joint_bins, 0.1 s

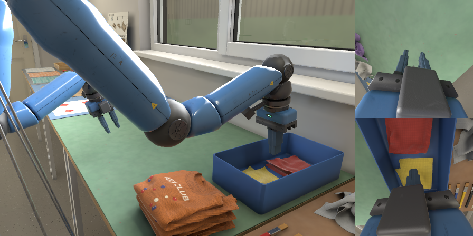R joints 2 33 79 0 -104 -2, 649 -233 883, 14 0 -99, 0 -100 0, 0. L joints 15 -20 136 5 -97 -103, 363 271 846, 34 0 -94, -94 -1 -34, 30. Torso joints 638. Base. Camera 41 -688 1209, 51 80 -32, 84 -54 0

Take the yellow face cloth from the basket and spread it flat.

126 126 127 126 128 131 1 128 128 128 128 128 128 82 128 128 128 128
